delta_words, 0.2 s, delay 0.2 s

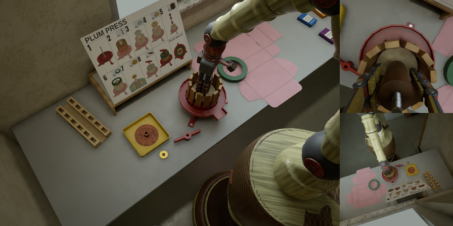R 162 889 603, 0 100 -1, 47 1 88, 55. Base. Camera 1831, 2 88 47, 100 -2 0

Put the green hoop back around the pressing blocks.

R up 73 B500500500
